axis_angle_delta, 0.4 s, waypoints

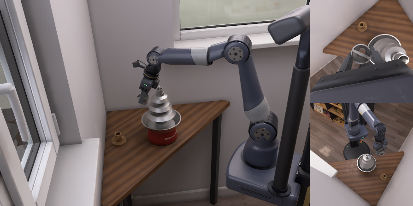R 590 101 306, 33 9 -94, 24 -97 -1, 54. Camera -154 1199 1102, 45 -72 -53, -87 -49 -6

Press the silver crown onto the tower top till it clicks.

position: -1.7 -8.1 4.5; rotation: -0.10 0.03 -0.99 3.7; gripper: 4.4
